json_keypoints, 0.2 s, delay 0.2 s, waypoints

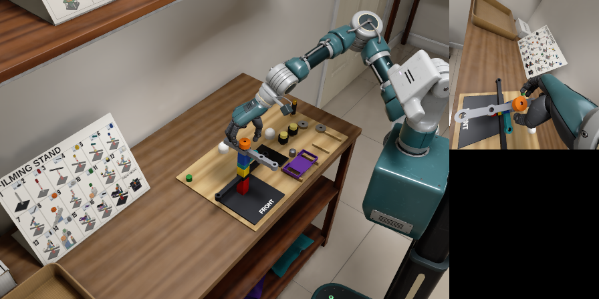R 504 11 255, 1 -1 -100, 72 69 0, 48, tips 15 15 125, 24 78 125, 6 78 125, -10 40 66, -22 39 59. Base. Camera 53 933 1179, 36 -63 -69, -87 -50 1
{"arm": {"points": [503.0, 12.2, 375.0, 479.4, -12.1, 255.0, 528.0, 34.9, 254.9], "thumb": [15.2, 15.3, 124.5], "index": [24.2, 78.1, 125.3], "middle": [6.1, 77.6, 125.2], "ring": [-9.7, 40.3, 65.9], "little": [-21.7, 38.9, 59.4]}, "base": [0.0, 0.0, 0.000]}

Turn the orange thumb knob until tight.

{"arm": {"points": [503.8, 11.0, 374.6, 500.9, -23.0, 254.6, 508.4, 44.7, 254.6], "thumb": [14.8, 15.0, 124.5], "index": [24.2, 77.9, 125.3], "middle": [6.0, 77.7, 125.2], "ring": [-9.7, 40.2, 65.1], "little": [-21.5, 38.9, 59.4]}, "base": [0.0, 0.3, 0.000]}
